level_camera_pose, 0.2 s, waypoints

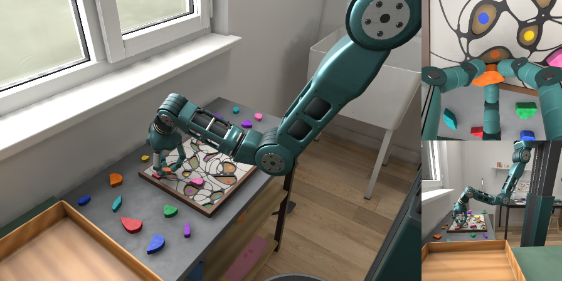R -135 612 716, 0 100 0, 61 0 -79, 19, tips 0 -17 153, 14 8 152, -17 10 153. Base. Camera 1447, 0 58 81, 100 1 0
R466653429500600500561500421019t500500500i500500500m500500500 B500500500

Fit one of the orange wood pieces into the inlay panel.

R469656431500600500560500420004t500504498i497499498m505496498
